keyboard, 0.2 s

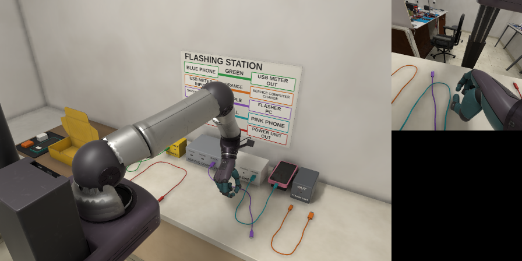R 134 728 842, 36 90 -26, -67 5 -74, 0, tips 17 36 107, 19 58 108, 6 44 74, -10 40 66, -22 39 60. Base. Camera 1723, -1 47 88, 100 2 0

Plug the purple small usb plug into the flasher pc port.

> d8 s15 i1 e8 j1 x1
